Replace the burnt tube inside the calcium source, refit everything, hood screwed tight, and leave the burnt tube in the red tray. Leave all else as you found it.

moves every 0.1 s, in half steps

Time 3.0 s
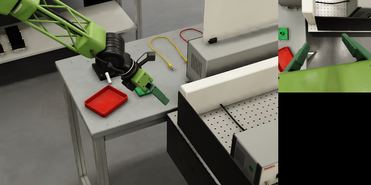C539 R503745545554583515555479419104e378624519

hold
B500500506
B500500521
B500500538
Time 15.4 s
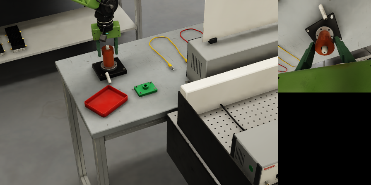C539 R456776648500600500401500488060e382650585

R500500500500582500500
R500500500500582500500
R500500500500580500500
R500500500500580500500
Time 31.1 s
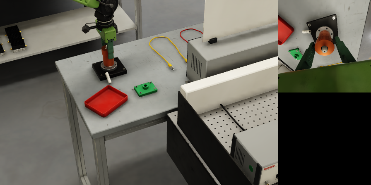C539 R456775648500600500460500592060e382650585

R500500500500580500500
R500500500500582500500
R500500500500582500500
R500500500500582500500
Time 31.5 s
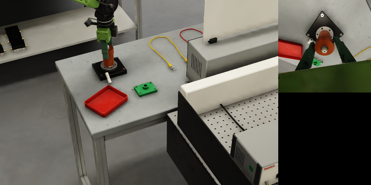C539 R456775648500600500519500598060e382650585

R500500500500580500500
R500500500500578500500
R500500500500566500500
R500500500500548500480
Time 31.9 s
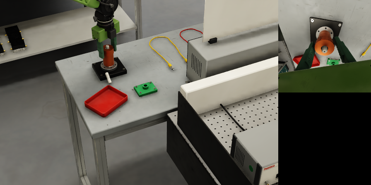C539 R456775648500600500570500572060e382650585

hold
R500500500500498500500
R500500500500476500500
R500498500500458500500
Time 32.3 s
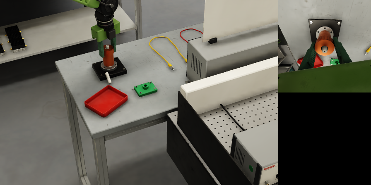C539 R456775648500600500575500566050e382650585

R500496500500440500500
R500494500500426500500
R500494500500420500500
R500492500500418500500
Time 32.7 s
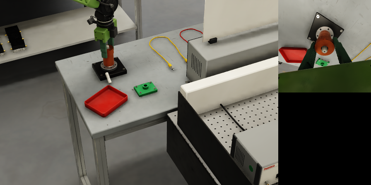C539 R456775648500600500534500594049e382650585

R500492500500418500500
R500490500500418500500
R500490500500418500500
R500490500500420500500
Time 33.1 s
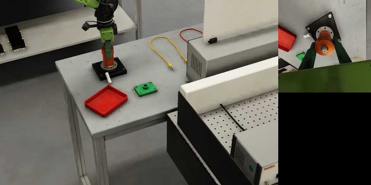C539 R456775648500600500481500598049e382650585

R500490500500420500500
R500490500500418500500
R500490500500418500500
R500490500500420500500
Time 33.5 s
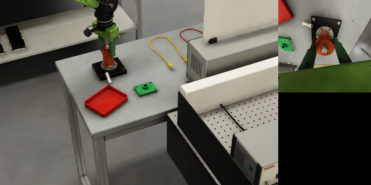C539 R456775648500600500424500565049e381649585

R500490500500420500500
R500490500500418500500
R500490500500418500500
R500490500500418500500
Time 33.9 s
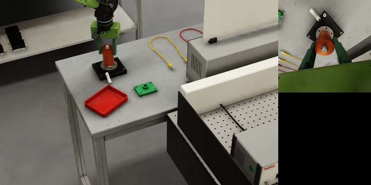C539 R456775648500600500401500511049e381649585

R500490500500418500500
R500490500500420500500
R500490500499420502500
R500490500499418502500
